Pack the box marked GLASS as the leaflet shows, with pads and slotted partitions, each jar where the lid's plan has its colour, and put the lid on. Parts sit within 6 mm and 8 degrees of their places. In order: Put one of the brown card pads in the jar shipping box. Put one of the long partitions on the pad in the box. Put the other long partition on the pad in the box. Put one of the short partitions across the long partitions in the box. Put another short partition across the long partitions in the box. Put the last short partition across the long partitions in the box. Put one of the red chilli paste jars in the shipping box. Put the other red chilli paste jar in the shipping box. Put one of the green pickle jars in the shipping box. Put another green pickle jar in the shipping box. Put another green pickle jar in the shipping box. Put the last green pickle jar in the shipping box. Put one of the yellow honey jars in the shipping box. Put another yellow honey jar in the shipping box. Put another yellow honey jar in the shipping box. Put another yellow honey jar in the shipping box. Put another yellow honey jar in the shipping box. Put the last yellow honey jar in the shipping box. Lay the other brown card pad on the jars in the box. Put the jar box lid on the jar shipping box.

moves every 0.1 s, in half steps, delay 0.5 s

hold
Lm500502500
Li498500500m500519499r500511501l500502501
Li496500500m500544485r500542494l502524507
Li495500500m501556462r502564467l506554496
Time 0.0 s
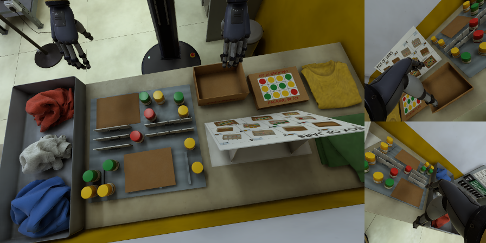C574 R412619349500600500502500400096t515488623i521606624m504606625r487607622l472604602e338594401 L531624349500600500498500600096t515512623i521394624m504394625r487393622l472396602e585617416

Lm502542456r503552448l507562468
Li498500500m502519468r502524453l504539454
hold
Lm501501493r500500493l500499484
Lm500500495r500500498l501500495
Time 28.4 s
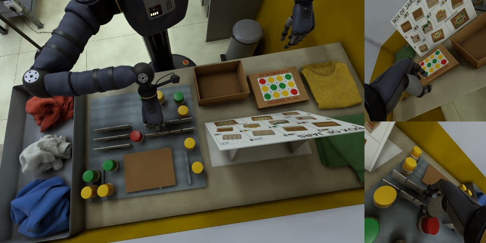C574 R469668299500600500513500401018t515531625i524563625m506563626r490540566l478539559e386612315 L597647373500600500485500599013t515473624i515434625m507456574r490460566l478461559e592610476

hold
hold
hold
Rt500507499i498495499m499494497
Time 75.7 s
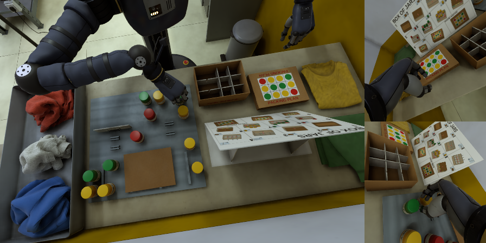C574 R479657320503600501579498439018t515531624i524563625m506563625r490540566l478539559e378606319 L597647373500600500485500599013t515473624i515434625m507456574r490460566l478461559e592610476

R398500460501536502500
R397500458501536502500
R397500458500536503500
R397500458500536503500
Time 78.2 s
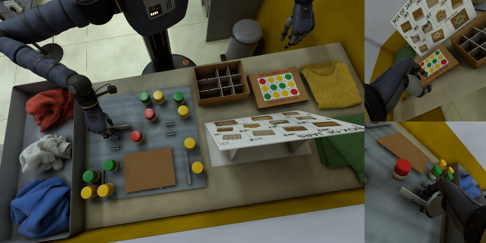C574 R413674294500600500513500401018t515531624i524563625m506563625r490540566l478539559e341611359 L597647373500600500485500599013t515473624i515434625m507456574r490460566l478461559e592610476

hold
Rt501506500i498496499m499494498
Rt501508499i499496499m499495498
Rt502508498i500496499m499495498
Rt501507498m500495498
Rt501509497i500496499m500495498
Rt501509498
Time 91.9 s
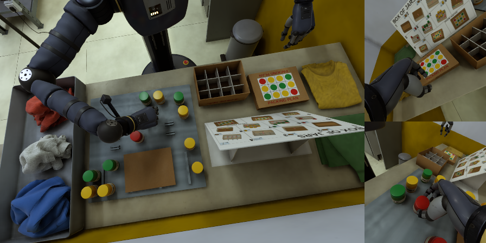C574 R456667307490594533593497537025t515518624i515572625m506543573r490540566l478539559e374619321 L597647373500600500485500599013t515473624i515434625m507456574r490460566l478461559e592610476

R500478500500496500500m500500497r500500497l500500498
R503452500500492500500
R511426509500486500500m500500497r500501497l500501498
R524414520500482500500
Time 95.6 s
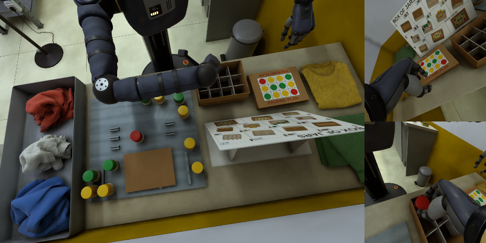C574 R513663354475594523561497579024t515519624i515571625m506545562r490542556l478542551e435621312 L597647373500600500485500599013t515473624i515434625m507456574r490460566l478461559e592610476

hold
R500500500t500507499i501493499
Rt500499500i500499500
R500502500t500498500i500501500
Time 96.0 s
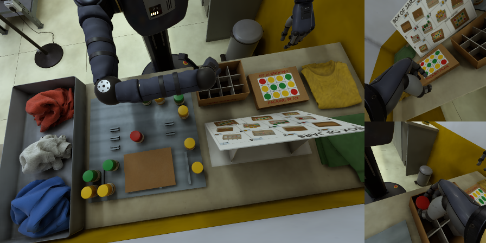C574 R513666354475594523561497579024t515519624i515571625m506545562r490542556l478542551e435622312 L597647373500600500485500599013t515473624i515434625m507456574r490460566l478461559e592610476

Rt500497500i500503500
Rt500497500i500503500
Ri500503500
Rt501497500
hold
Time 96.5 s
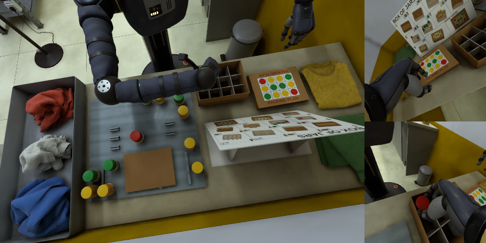C574 R513666354475594523561497579027t515517624i515572625m506545562r490542556l478542551e435622312 L597647373500600500485500599013t515473624i515434625m507456574r490460566l478461559e592610476

Rt501497500i500502500
Rt501497500i500502500
Rt501496500
Ri500502500
R498494501i500502500
R498482501i500502500
R500474500i500502500
R500476500
R500482500t500501500m500500501r500500501l500500501
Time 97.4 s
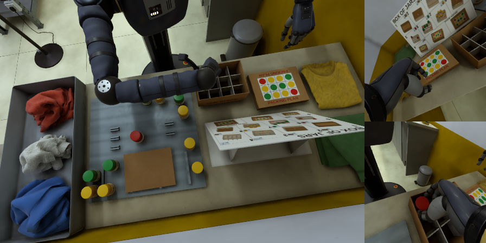C574 R514666354475594523561497579030t515515624i515575625m506545562r490542556l478542551e435622312 L597647373500600500485500599013t515473624i515434625m507456574r490460566l478461559e592610476

Rt499504500m500499505r500500503l500498504
Rm500498507r500499503l500499503
Rt500503500m500498508r500498507l501498505
Rm500500506l500500503
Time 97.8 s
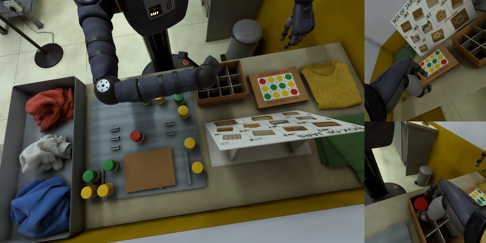C574 R513663354475594523561497579034t515512624i515577625m506545562r490542556l478542551e435620312 L597647373500600500485500599013t515473624i515434625m507456574r490460566l478461559e592610476

Rm500501505r500500504l500500503
Rr500500502l500500502
Rr500500502
hold
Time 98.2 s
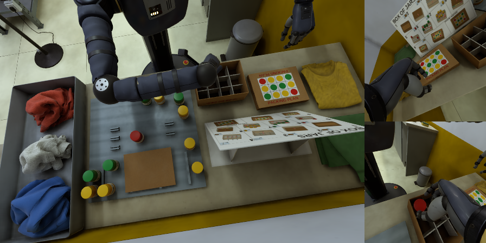C574 R513661354475594523561497579030t515515624i515577625m506543569r490541560l478540554e435620312 L597647373500600500485500599013t515473624i515434625m507456574r490460566l478461559e592610476

R496492498t500492500i500509500l501500501
R489480491497504500500t500491500
R473478475493510497500e459478490
R453488455488518494500l500499501e426474486
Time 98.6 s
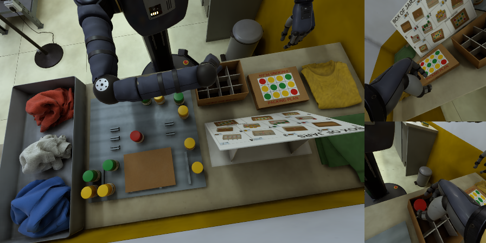C574 R514661354475594523561497579030t515516624i515577625m506544574r490540565l478540558e435620312 L597647373500600500485500599013t515473624i515434625m507456574r490460566l478461559e592610476

R437498442484524492500
R429502435483528493500
R430500432481530494500
R430502432480528492500
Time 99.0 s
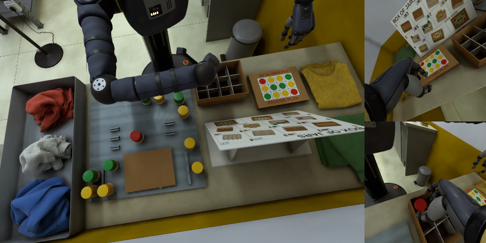C574 R510658351477595521565499576042t515508624i515586625m506544574r490540566l479540559e431618311 L597647373500600500485500599013t515473624i515434625m507456574r490460566l478461559e592610476

R428502433481528491500e393486519
R428504433481528491500e396488527
R428502433480528492500e403490532
R428502433481528494500
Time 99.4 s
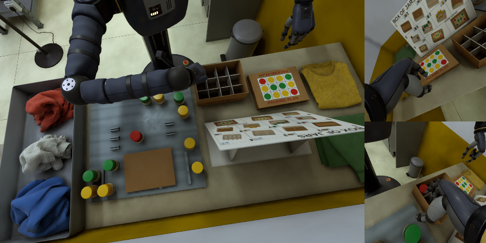C574 R495658336487598511580504560043t515507624i515586625m506544574r490540566l478539560e408614310 L597647373500600500485500599013t515473624i515434625m507456574r490460566l478461559e592610476

R430504432481528494500
R430502432480528492500
R431502434481528491500
R429504435483528493500
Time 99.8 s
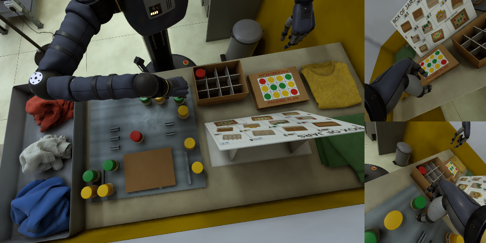C574 R481659323494600500590506543043t515507624i515586625m506544574r490540566l478539560e385612315 L597647373500600500485500599013t515473624i515434625m507456574r490460566l478461559e592609476

R428504433481528494500
R430504432480530492500
R435504436480528492500
R439502442483524493500
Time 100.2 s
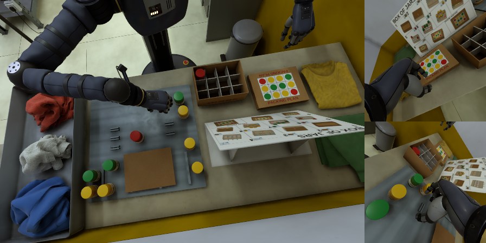C574 R466659307498599487597504522043t515507624i515586625m506544574r490540566l478539560e367612325 L597647373500600500485500599013t515473624i515434625m507456574r490460566l478461559e592610476

R450502454487520495500
R466502466490514497500
R481502480493508497500
R491500491497504500500
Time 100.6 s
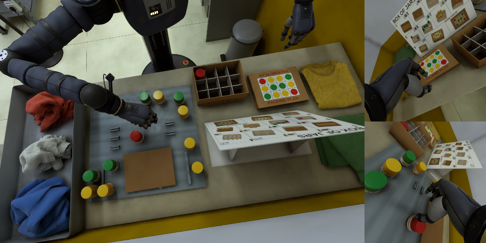C574 R449660291500596472600500498043t515507624i515586625m506544574r490540566l478539560e355612336 L597647373500600500485500599013t515473624i515434625m507456574r490460566l478461559e592610476

hold
hold
hold
hold
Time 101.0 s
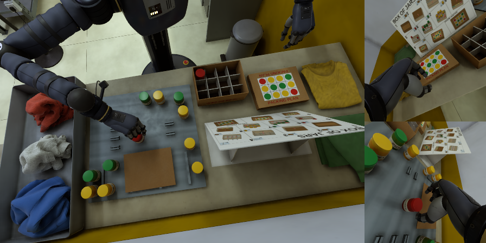C574 R443661284499594466599496489043t515507624i515586625m506544574r490540566l478539560e351611341 L597647373500600500485500599013t515473624i515434625m507456574r490460566l478461559e592610476

R501516502t500510500i500491500
R501530502t500513500i500487500
R500532500t500513500i500488500
R500524500t500510500
R500514503i500495500
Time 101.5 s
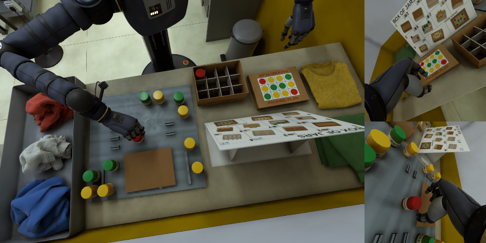C574 R443661284499594466599497488043t515507624i515586625m506544574r490540566l478539560e351611342 L597647373500600500485500599013t515473624i515434625m507456574r490460566l478461559e592610476

Rt501498500i501497500
Rt501503499i501492499m500500498r500500499l501501499
Rt502509498i502487497m500500497r500500497l501500497
Rt502512498i502486497m500500497
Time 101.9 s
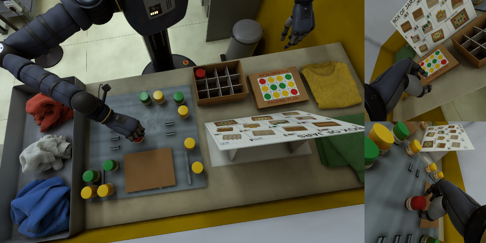C574 R443667284499594466599497488025t514520624i515574625m506544574r490540566l478539560e351612341 L597647373500600500485500599013t515473624i515434625m507456574r490460566l478461559e592610476

Rt502515498i502485497m500500497r500500497l501500497
Ri501486497m500500497r500500497l501500497
Rm500500497
R499498498m500500497r500500497l500500498
R500478500500496500500
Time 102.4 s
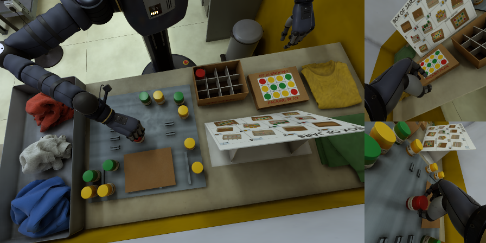C574 R443667285499594466599497488024t515519624i515572625m506544572r490540564l479539558e351612341 L597647373500600500485500599013t515473624i515434625m507456574r490460566l478461559e592610476

R503454500500490500500t502514497m500500497r500501497l500501498
R513426505500482500500
R528412512500476500500m500500497r500501498l500501498
R552420522500472500500e527486469 Le500502500
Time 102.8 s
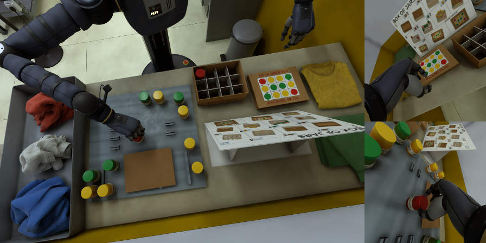C574 R443667285499594466599497488023t515520624i515572625m506544568r490540561l479539555e351612341 L597647373500600500485500599013t515473624i515434625m507456574r490460566l478461559e592610476

R575442533500472500500
R591466541500474500500t500514497m500501499r499501499l500501499
R598488545500474500500
R600498544500476500500
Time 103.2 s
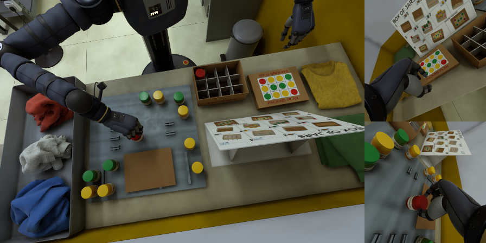C574 R445655285502594466600497498023t516520624i515572625m506544565r490541558l479540552e352611340 L596647373500600500485500599013t515473624i515434625m507456574r490460566l478461559e592610476

R600500544500478500500r500502499e573494448
R600498544499478498500e576494451
R598498545499476498500e581496455
R598500545502476499500e589494459
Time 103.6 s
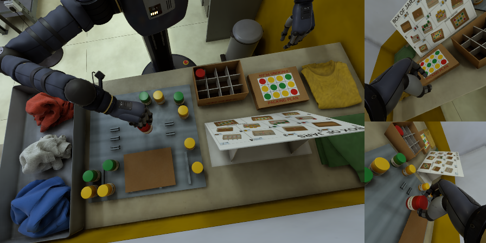C574 R462645293509594467598497519023t516520624i515572625m506545563r490541557l478541551e363609329 L597647373500600500485500599013t515473624i515434625m507456574r490460566l478461559e592610476

R600500544502478499500
R600498544499478498500
R600498544499478498500
R598498545500478500500
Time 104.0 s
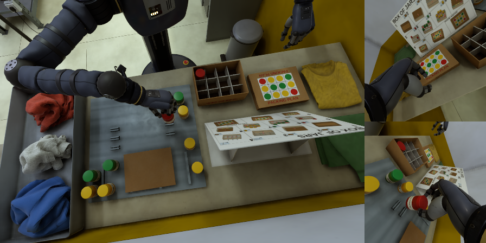C574 R487645304515594469592498538024t516520624i515572625m506545563r490543556l478541551e380608318 L597647373500600500485500599013t515473624i515434625m507456574r490460566l478461559e592610476

R598498545500476500500e601498490
R600498544499476498500e601498497
R600500544499478498500e604500505
R600500544499478498500e604504512
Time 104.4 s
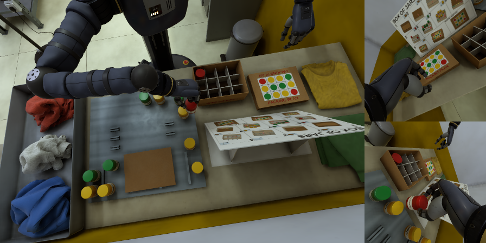C574 R506645312520594472586497551024t516520624i515572625m506545563r490543556l478541551e402608310 L597647373500600500485500599013t515473624i515434625m507456574r490460566l478461559e592610476

R597498544500478500500e607510519
R591498541502478499500e600506527 Le500492503
R581502538500480497500t499514497
R556510524499488498500
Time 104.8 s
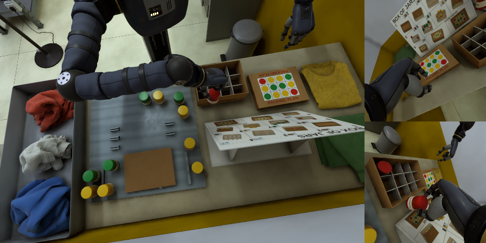C574 R531645323524594476574498567024t516520624i515572625m506545563r490543556l478541551e425608310 L597647373500600500485500599013t515473624i515434625m507456574r490460566l478461559e592611476

R529518514499494498500
R510514503
hold
hold
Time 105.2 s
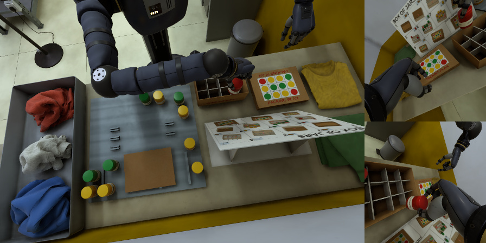C574 R551645332528594481562497578024t515520624i515572625m506545563r490543556l478541551e447609315 L597647373500600500485500599013t515473624i515434625m507456574r490460566l478461559e592609476

hold
hold
hold
hold
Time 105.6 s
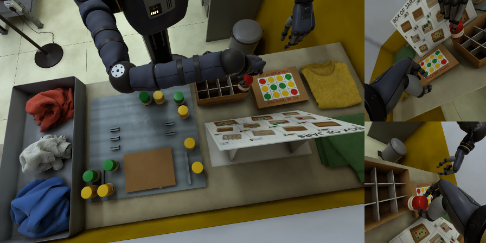C574 R556648334529594481560497580024t514520624i515572625m506545563r490543556l478541551e451611317 L597647373500600500485500599013t515473624i515434625m507456574r490460566l478461559e592609476

R492510503
R487526506
R491544504501498502500
R496556501
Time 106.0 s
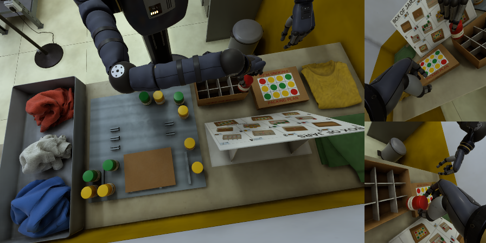C574 R556648334529594481560497580024t514520624i515572625m506545563r490543556l478541551e451611317 L597647373500600500485500599013t515473624i515434625m507456574r490460566l478461559e592609476

R500556500500500500500
R500546500e496522501
R498536501e500512500
R498530501
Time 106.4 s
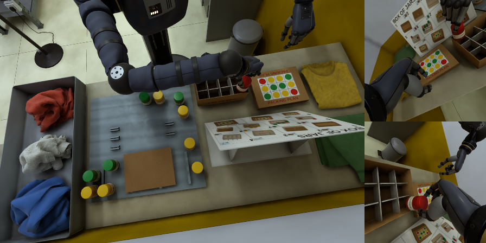C574 R554652335529594482560497580024t514520624i515572625m506545563r490543556l478541551e450615316 L597647373500600500485500599013t515473624i515434625m507456574r490460566l478461559e592609476

R499516498
R499504498
R500498500t501513497
hold
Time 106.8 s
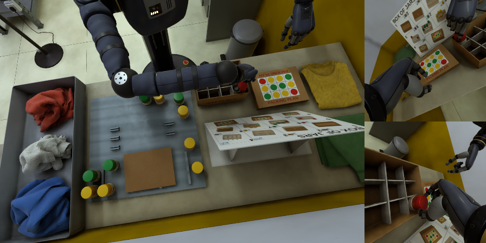C574 R554664335529594482560497580024t514520624i515572625m506545563r490543556l478541551e449620317 L597647373500600500485500599013t515473624i515434625m507456574r490460566l478461559e592610476

hold
R500500500t501507499i501493499
Rt500500501i500501500
Rt500499500i500502500
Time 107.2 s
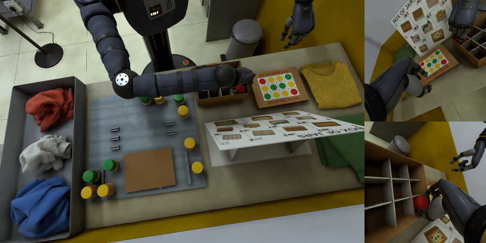C574 R554667335529594482560497580024t514520624i515572625m506545563r490543556l478541551e449621317 L597647373500600500485500599013t515473624i515434625m507456574r490460566l478461559e592610476

Rt500497500i500503500
Ri500503500
R500500500t499497500
hold
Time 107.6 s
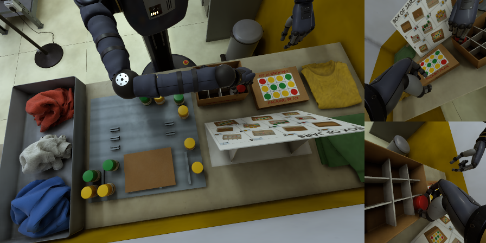C574 R554667335529594482560497580024t515519624i515572625m506545563r490543556l478541551e449621317 L597647373500600500485500599013t515473624i515434625m507456574r490460566l478461559e592610476

Ri499503500
Rt498497500i499504500
Rt498496500
R500494500i499505500
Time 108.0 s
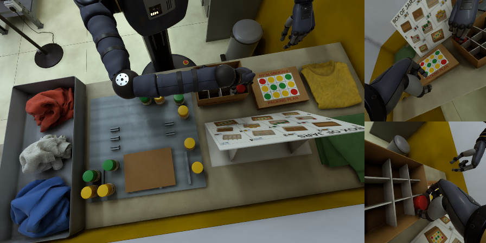C574 R554667335529594482560497580027t515517624i515573625m506545563r490543556l478541551e449621317 L597647373500600500485500599013t515473624i515434625m507456574r490460566l478461559e592610476

R500482500t499495500
R500474500i500504500
R500474500
R500482500t500501500i500499500
R500492500t501503500m500499505r500498504l500500503
Ri500499500m500500506r500499503l500499503
Rm500500506r500498507l501498506
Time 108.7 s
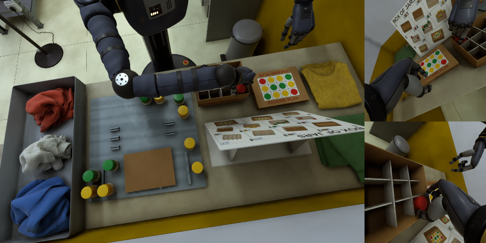C574 R554663335529594482560497580033t514514624i514578625m506545563r490543556l478541551e449620316 L597647373500600500485500599013t515473624i515434625m507456574r490460566l478461559e592610476

Rm500500506r500499504l500499504
Rm500499505r500500504l500500503
Ri501500500m500499504r500500502l500500502
Rr500500502
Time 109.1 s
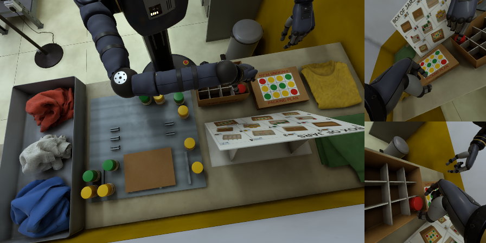C574 R554661335529594482560497580031t514515624i514577625m506544565r490542558l478541552e449619316 L597647373500600500485500599013t515473624i515434625m507456574r490460566l478461559e592610476

Rm500500501r500500502
R494492499t501491500i500509500r500500502l500500501
R483480497501502502500r500499501
R462478495503504505500r500499501
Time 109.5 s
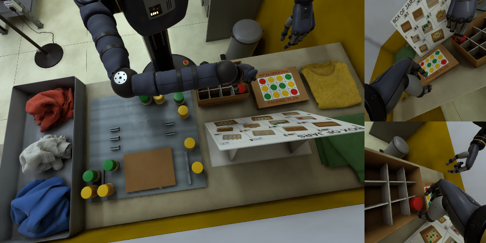C574 R554661335529594482560497580030t514516624i514578625m506544573r490541563l478540557e449619316 L597647373500600500485500599013t515473624i515434625m507456574r490460566l478461559e592610476

R437490494507506507500t500497500l501500501e446490479
R417500490509510509500e424492476
R407504487510512510500e418494478
R405504487511510512500e414500483
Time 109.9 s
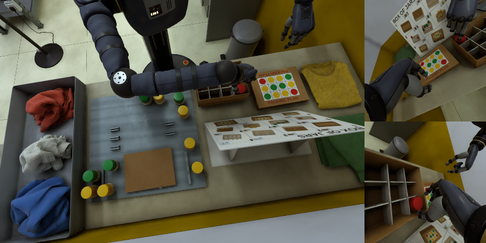C574 R551659334528594482561497580041t515509624i515585625m506544574r490541566l478540559e448618316 L597647373500600500485500599013t515473624i515434625m507456574r490460566l478461559e592610476

R405504487511510512500e413502488
R403502488513512511500e414496493
R403504488513510511500
R402504486511510512500
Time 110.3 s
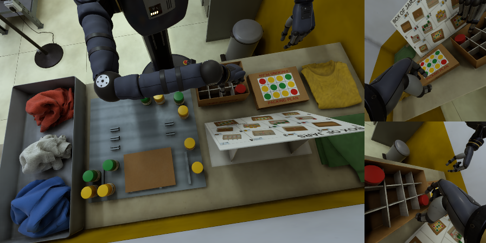C574 R536658333522597486566496575043t515507624i515586625m506544574r490540566l479540559e433616311 L597647373500600500485500599013t515473624i515434625m507456574r490460566l478461559e592610476

R405504487511510512500
R410504488511510512500
R419504489510510510500e432494514
R433502492507508510500
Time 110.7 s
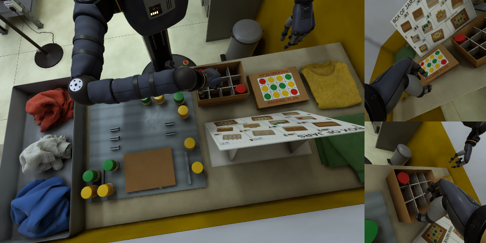C574 R514659330514599492572495569043t515507624i515586625m506544574r490540566l479540559e414616309 L597647373500600500485500599013t515473624i515434625m507456574r490460566l478461559e592610476

R453502492505506507500
R472502495503502505500
hold
hold
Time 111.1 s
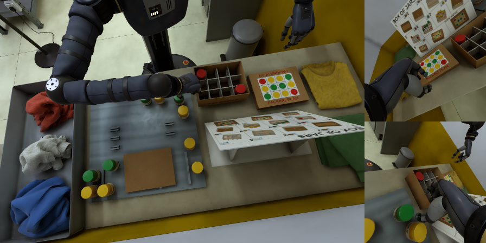C574 R494660328506600499577496563043t515507624i515586625m506544574r490540566l479540559e396616312 L597647373500600500485500599013t515473624i515434625m507456574r490460566l478461559e592610476

hold
hold
hold
R500514500t500509500i500490500
